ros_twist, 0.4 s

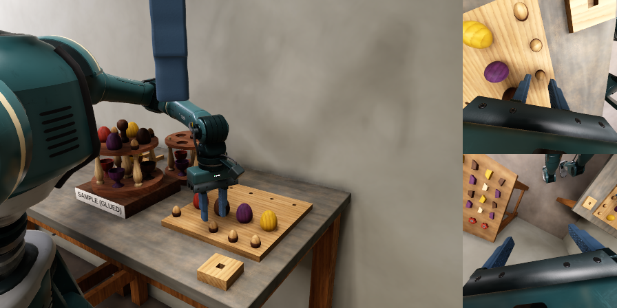R 298 -291 456, 0 0 -100, 0 100 0, 110. L 365 195 64, 0 0 -100, -94 -34 0, 36. Base. Camera 303 -603 492, 12 94 -33, 99 -13 -1

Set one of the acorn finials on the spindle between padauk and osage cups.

right_twist: {linear: {x: 0.000, y: 0.000, z: 0.000}, angular: {x: 0.00, y: 0.00, z: 0.00}}
right_gripper: {position: 0.110}
left_twist: {linear: {x: -0.002, y: 0.001, z: -0.071}, angular: {x: 0.00, y: 0.00, z: 0.00}}
left_gripper: {position: 0.036}
cmd_vel: {linear: {x: 0.000, y: 0.000}, angular: {z: 0.000}}
